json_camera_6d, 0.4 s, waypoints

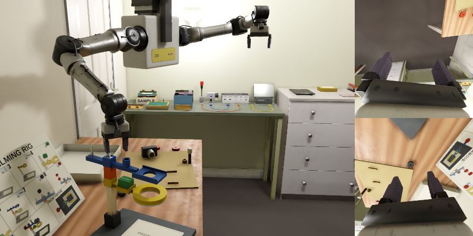R -234 116 1201, -1 96 28, -90 11 -42, 59. L 441 -390 1699, 0 98 20, -93 -8 36, 94. Base. Camera 691, 0 -96 -28
{"right": {"position": [-0.234, 0.116, 1.201], "rotation": [0.437, 0.256, -0.862, -0.899, 0.113, -0.422], "gripper": 0.059}, "left": {"position": [0.441, -0.390, 1.699], "rotation": [-0.372, 0.187, -0.909, -0.928, -0.078, 0.363], "gripper": 0.094}, "base": [0.000, 0.000, 0.000]}

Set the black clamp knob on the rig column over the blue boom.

{"right": {"position": [-0.238, 0.241, 1.312], "rotation": [-0.017, 0.277, -0.961, -1.000, -0.001, 0.017], "gripper": 0.059}, "left": {"position": [0.441, -0.390, 1.699], "rotation": [-0.372, 0.187, -0.909, -0.928, -0.077, 0.364], "gripper": 0.094}, "base": [0.000, 0.000, 0.000]}
